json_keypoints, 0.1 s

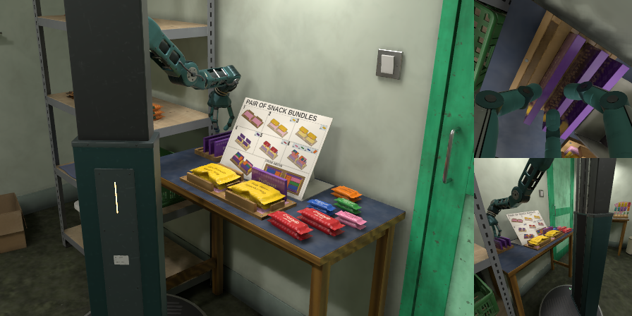R 526 -266 113, 0 0 -100, -73 -69 0, 32, tips 0 -24 153, 21 12 152, -21 12 152. Base. Camera -1532 -385 730, 94 2 -34, 2 -100 1
{"arm": {"points": [525.8, -265.5, 233.1, 544.5, -248.3, 113.0, 506.8, -283.8, 113.2], "thumb": [0.0, -24.4, 152.6], "index": [20.8, 12.0, 152.4], "middle": [-20.9, 12.0, 152.4]}, "base": [0.0, 0.0, 0.000]}

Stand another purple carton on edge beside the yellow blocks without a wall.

{"arm": {"points": [526.5, -265.5, 225.0, 545.5, -248.4, 104.9, 507.8, -283.8, 105.1], "index": [20.5, 12.4, 152.5], "middle": [-20.5, 12.4, 152.4]}, "base": [-0.2, 0.0, 0.000]}
